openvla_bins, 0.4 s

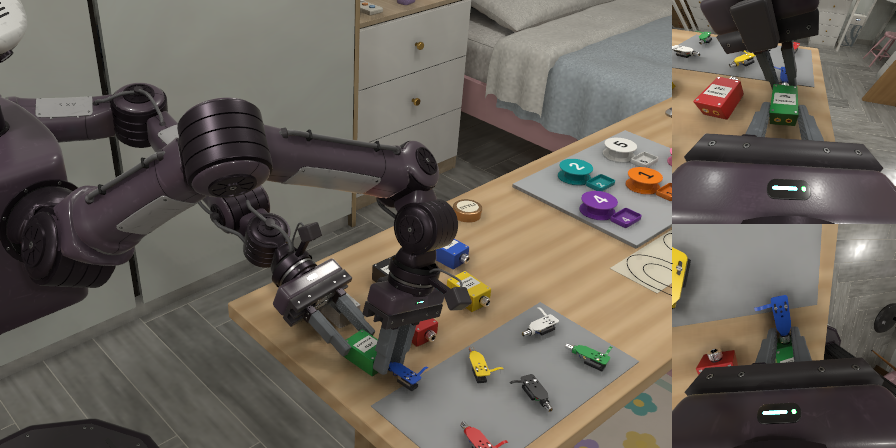R 75 193 1153, -21 92 33, -73 8 -68, 20. L 27 166 1190, 64 68 -36, -72 37 -59, 40. Camera 803, 0 -84 -54

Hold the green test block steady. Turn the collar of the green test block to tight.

128 128 127 170 138 88 47 128 128 128 128 128 128 81
